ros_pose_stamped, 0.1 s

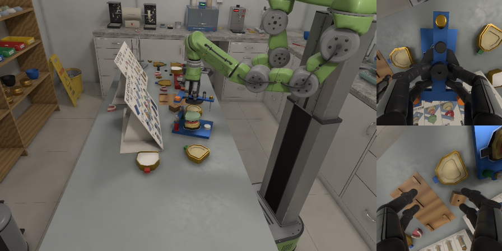R 415 -372 127, 0 0 -100, 71 71 0, 86, tips 19 -51 147, 18 51 147, -18 51 147, -18 -51 146. L 474 -153 191, 0 1 -100, 48 88 0, 25, tips 18 21 146, 18 -21 145, -18 -21 145, -18 20 145. Base. Camera 811 875 710, -26 -80 -54, -96 27 5
right_pose: {position: {x: 0.4155, y: -0.3724, z: 0.1269}, orientation: {x: -0.384, y: -0.923, z: 0.001, w: 0.000}}
right_gripper: {position: 0.0857}
right_thumb: {thumb_x: 0.0188, thumb_y: -0.0506, thumb_z: 0.1466}
right_index: {index_x: 0.0184, index_y: 0.0511, index_z: 0.1468}
right_middle: {middle_x: -0.0184, middle_y: 0.0510, middle_z: 0.1466}
right_ring: {ring_x: -0.0184, ring_y: -0.0510, ring_z: 0.1465}
left_pose: {position: {x: 0.4744, y: -0.1525, z: 0.1905}, orientation: {x: -0.245, y: -0.969, z: -0.003, w: 0.003}}
left_gripper: {position: 0.0254}
left_thumb: {thumb_x: 0.0184, thumb_y: 0.0207, thumb_z: 0.1456}
left_index: {index_x: 0.0184, index_y: -0.0207, index_z: 0.1451}
left_middle: {middle_x: -0.0184, middle_y: -0.0209, middle_z: 0.1454}
left_ring: {ring_x: -0.0184, ring_y: 0.0205, ring_z: 0.1452}
base: {forward: 0.0000, left: 0.0000, turn_left: 0.000}

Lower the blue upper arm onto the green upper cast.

right_pose: {position: {x: 0.4154, y: -0.3718, z: 0.1270}, orientation: {x: -0.384, y: -0.923, z: 0.001, w: 0.000}}
right_gripper: {position: 0.0862}
right_thumb: {thumb_x: 0.0188, thumb_y: -0.0506, thumb_z: 0.1467}
right_index: {index_x: 0.0184, index_y: 0.0516, index_z: 0.1467}
right_middle: {middle_x: -0.0184, middle_y: 0.0513, middle_z: 0.1465}
right_ring: {ring_x: -0.0184, ring_y: -0.0519, ring_z: 0.1464}
left_pose: {position: {x: 0.4720, y: -0.1574, z: 0.1496}, orientation: {x: -0.249, y: -0.969, z: -0.001, w: 0.001}}
left_gripper: {position: 0.0108}
left_thumb: {thumb_x: 0.0184, thumb_y: -0.0027, thumb_z: 0.1351}
left_index: {index_x: 0.0184, index_y: 0.0150, index_z: 0.1253}
left_middle: {middle_x: -0.0184, middle_y: 0.0131, middle_z: 0.1294}
left_ring: {ring_x: -0.0174, ring_y: -0.0144, ring_z: 0.1263}
base: {forward: 0.0001, left: 0.0002, turn_left: 0.000}
